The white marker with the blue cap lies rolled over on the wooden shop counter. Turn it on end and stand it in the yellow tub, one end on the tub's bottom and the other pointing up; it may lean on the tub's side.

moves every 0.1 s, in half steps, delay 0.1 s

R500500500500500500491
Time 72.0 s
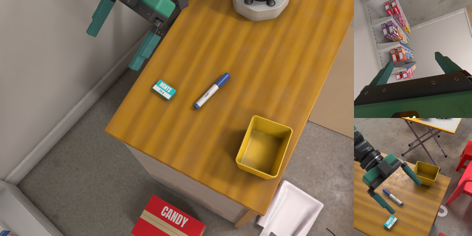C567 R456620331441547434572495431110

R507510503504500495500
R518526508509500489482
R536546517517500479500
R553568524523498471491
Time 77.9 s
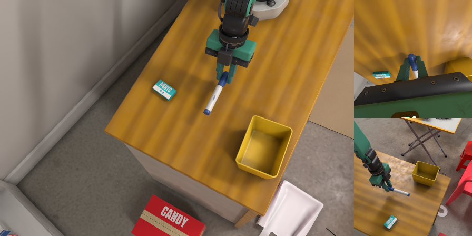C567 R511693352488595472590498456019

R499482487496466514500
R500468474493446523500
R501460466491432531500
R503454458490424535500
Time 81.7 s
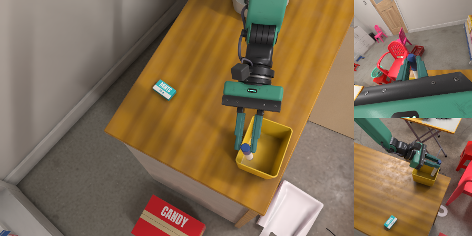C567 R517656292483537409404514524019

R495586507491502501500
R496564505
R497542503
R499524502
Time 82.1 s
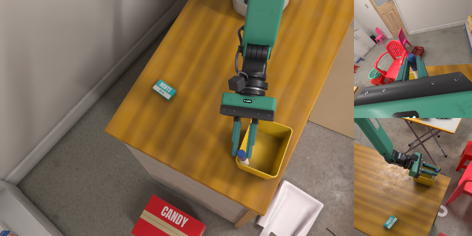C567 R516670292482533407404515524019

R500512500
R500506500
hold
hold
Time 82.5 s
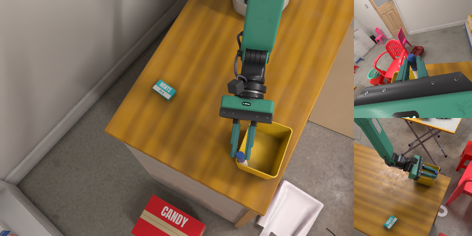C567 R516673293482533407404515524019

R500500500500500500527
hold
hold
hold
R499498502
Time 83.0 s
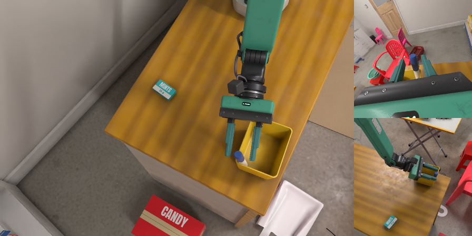C567 R516673293482533407404515524046

R498482504507500499500
R496464509516500498500
R498440521528502495500
R499422532535502493500
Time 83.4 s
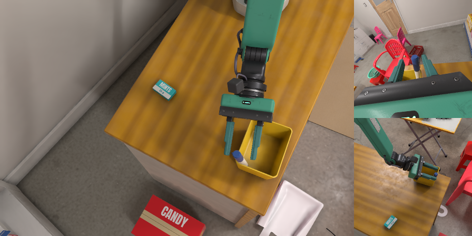C567 R516671293482535408404515525046

R506410544542500492500
R512404553545500491500
R515410556542500492500
R516424555538500492500
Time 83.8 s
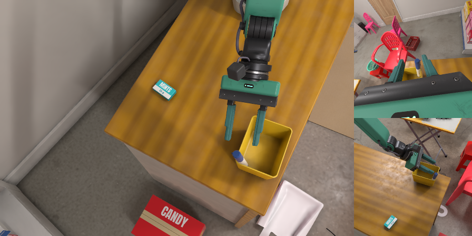C567 R516658299483554418405513528046

R513446542528498495500
R509470525
hold
R503496503503500499500
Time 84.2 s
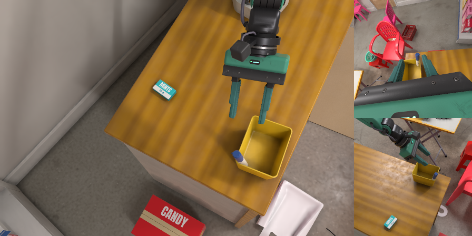C567 R518648306486568428405511530046

hold
R500500500
hold
hold
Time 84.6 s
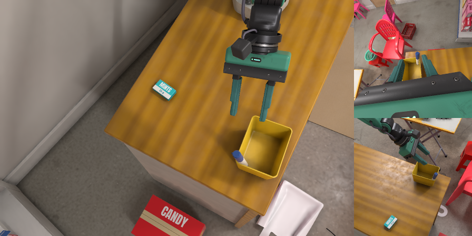C567 R519647307486569429405511530046

hold
hold
hold
hold
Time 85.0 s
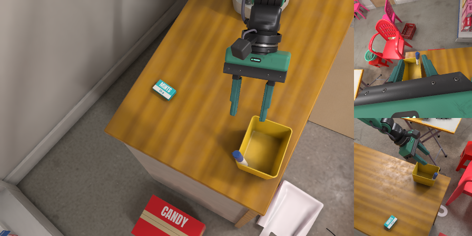C567 R519647307486569429405511530046

hold
hold
hold
hold
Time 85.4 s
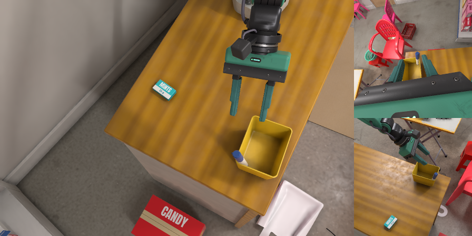C567 R519647307486569429405511530046

done
